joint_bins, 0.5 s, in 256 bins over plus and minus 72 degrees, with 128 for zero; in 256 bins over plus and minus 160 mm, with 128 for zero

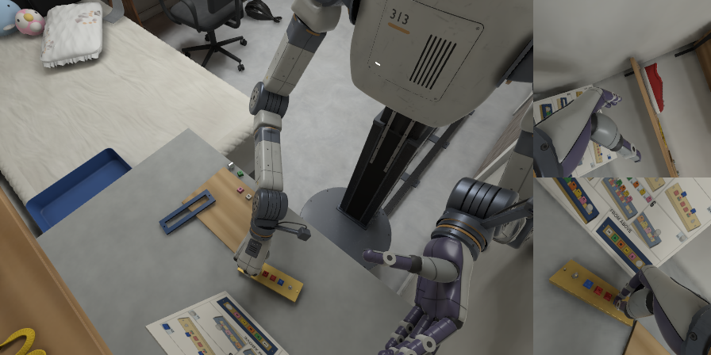R joints 20 17 -48 87 5 -57 37, 526 -48 816, 1 1 -100, 97 24 1, 0, tips 14 39 124, 18 48 125, 6 44 68, -10 41 61, -21 40 55. L joints 3 19 -9 142 -7 -57 131, 523 192 1258, 79 -59 14, -61 -75 26, 96, tips 15 12 123, 21 -106 124, 4 -106 125, -13 -107 122, -28 -104 102. Torso joints 839. Base. Camera 652 135 1642, -37 -38 -85, -68 73 -3

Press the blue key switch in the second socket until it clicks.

128 129 129 134 129 123 128 0 129 132 127 128 124 126 128 129 126 128 129 127 128 129 127 128 128 128 129 128 128 128 255 128 128 128 128 128 128 128 128 128 128 128 128 128 128 128 128 128 128 128
